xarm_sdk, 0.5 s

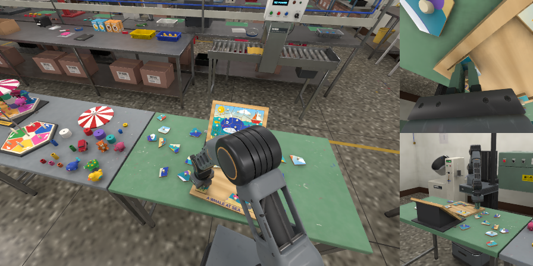R 341 320 37, 0 0 -100, 87 -50 0, 11. Base. Camera 13 197 776, 63 26 -74, 38 -92 0
arm.set_servo_cartesian([341.1, 320.3, 36.9, 179.8, 0.2, 60.0])
arm.set_gripper_position(98)
base.move(0.0, 0.0, 0.0)

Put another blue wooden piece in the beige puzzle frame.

arm.set_servo_cartesian([339.8, 322.0, 30.4, 179.8, 0.1, 60.0])
arm.set_gripper_position(0)
